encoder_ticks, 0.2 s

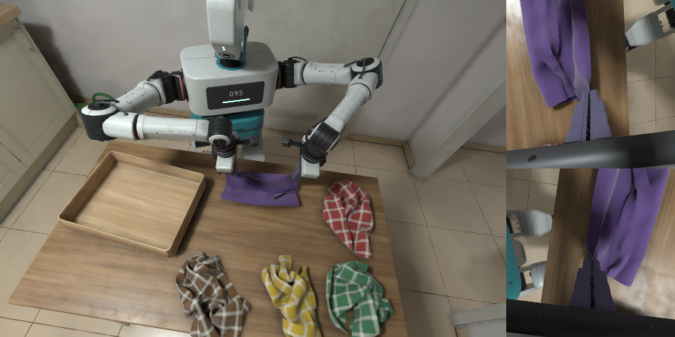R joints 112 31 -97 109 -59 81 5, 355 -53 66, -17 18 -97, 92 -33 -22, 2. L joints 121 29 -114 89 -53 91 -57, 431 150 82, -22 0 -97, -92 33 21, 2. Torso joints 196. Base. Camera 870 -168 800, -56 20 -80, 26 96 6
3321,2405,941,3284,1378,2965,2105,2,3427,2382,751,3063,1450,3089,1395,2,196,0,0,2048

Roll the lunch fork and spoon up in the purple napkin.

3309,2415,945,3255,1396,2979,2078,0,3426,2356,745,3016,1464,3105,1369,0,195,0,0,2048
